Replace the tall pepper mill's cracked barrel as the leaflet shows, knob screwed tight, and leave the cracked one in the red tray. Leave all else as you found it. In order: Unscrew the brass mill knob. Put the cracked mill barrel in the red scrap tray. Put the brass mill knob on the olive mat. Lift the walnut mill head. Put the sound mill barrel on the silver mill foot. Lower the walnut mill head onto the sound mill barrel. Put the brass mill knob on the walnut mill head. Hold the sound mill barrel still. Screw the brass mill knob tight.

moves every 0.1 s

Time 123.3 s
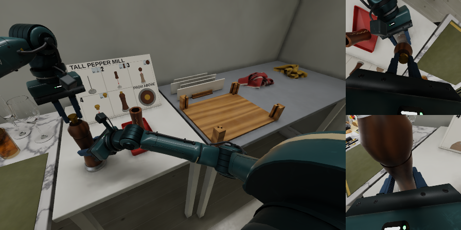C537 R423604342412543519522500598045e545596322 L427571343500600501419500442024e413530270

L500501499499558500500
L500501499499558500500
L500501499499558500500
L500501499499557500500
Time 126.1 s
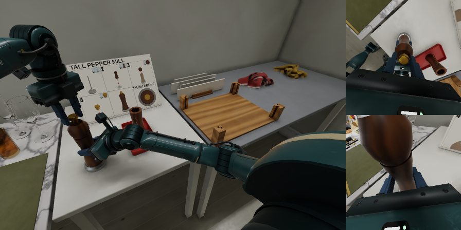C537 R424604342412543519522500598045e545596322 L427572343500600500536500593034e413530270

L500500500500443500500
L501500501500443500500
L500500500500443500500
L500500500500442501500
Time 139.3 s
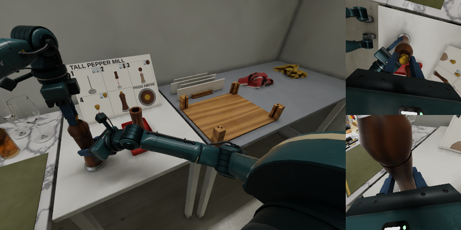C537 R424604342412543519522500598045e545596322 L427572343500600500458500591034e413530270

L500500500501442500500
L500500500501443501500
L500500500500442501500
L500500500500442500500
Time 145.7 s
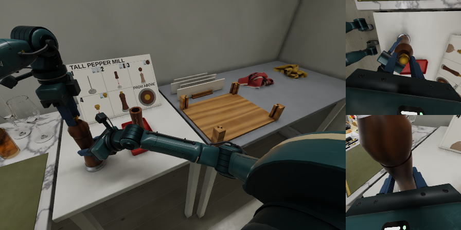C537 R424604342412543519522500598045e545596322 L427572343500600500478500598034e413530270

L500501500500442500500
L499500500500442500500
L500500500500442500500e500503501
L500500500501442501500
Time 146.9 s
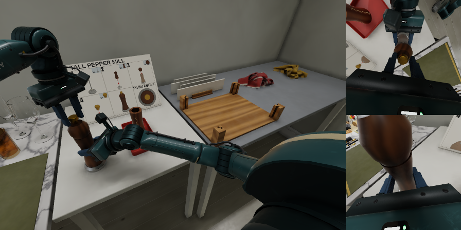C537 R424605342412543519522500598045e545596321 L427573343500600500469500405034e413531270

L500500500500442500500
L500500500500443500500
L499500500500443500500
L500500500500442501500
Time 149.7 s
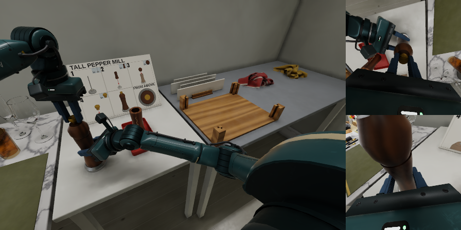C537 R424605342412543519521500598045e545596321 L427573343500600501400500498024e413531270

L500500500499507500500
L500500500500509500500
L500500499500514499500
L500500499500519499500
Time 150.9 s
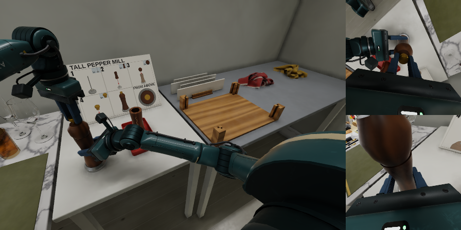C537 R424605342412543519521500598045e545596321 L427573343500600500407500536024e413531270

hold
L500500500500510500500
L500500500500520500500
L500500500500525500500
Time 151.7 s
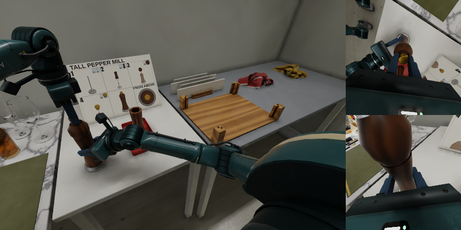C537 R423605342412543520522500598045e545596321 L427573343500600501439499579024e413531270

L500500500500526500500
L500500500500526500500
L500500500500525500500
L499500500500516500500
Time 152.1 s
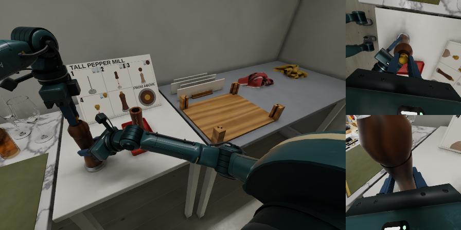C537 R423605342412543520522500598045e545596321 L427573343500600501469499595025e413531270

L500500500
L500500500500502500500
hold
hold
R501500500500499500533 L500500500500501500536
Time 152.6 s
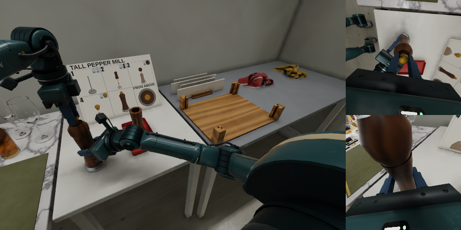C537 R423605342412543520522500598045e545596321 L427573343500600501471499596024e413531270

hold
hold
hold
hold
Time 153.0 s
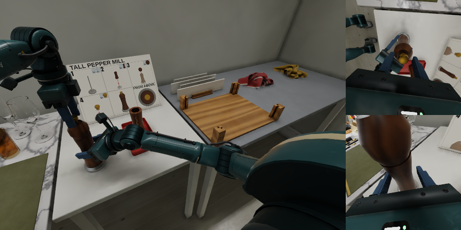C537 R424605342412543519522500598068e545596321 L427573343500600501472499596048e413531270

hold
R501500500 L500498500
R509497498 L498487500
R519493495 L495474499
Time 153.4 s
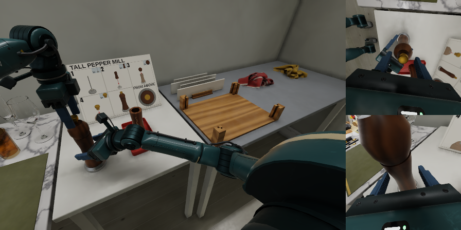C537 R424604342412543519521500598078e547596322 L427572343500600501472499596060e413530270

R528488494 L487465495
R531484493 L478464492
R531481493 L468469489
R529479493 L464475487
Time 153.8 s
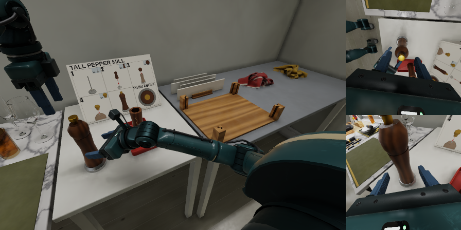C537 R437598339412543519521500598078e558594322 L418557340500600501472499596060e412523268

R528477494 L466483487
R526476494 L471488490
R522478495 L483495494499500500500
R516481496 L494498498
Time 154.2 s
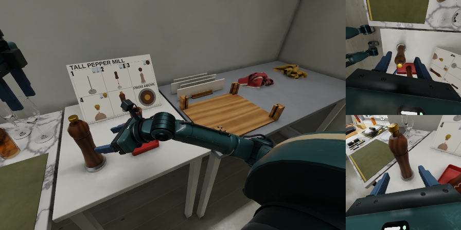C537 R448589337412543519521500598078e568589323 L407551336500600501472499596060e408520264

R509489498
R503495500
hold
hold
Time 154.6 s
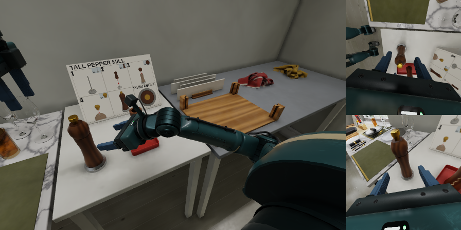C537 R451585336412543519521500598078e570587324 L407551336500600500472500596060e408520264

R500501500
hold
hold
hold
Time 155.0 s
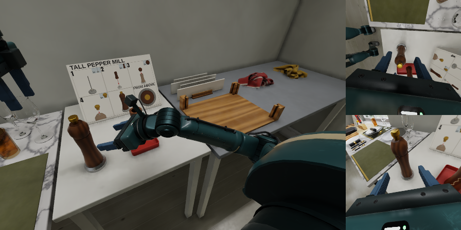C537 R451586336412543519521500598078e570588324 L407551336500600500472500596060e408520264

hold
hold
hold
hold
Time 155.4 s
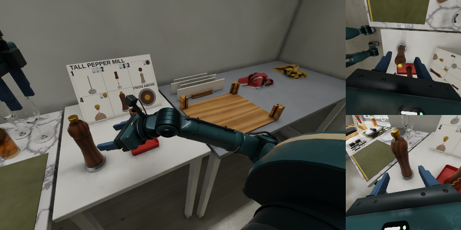C537 R451586336412543519521500598078e570588324 L407551336500600500472500596060e408520264

done
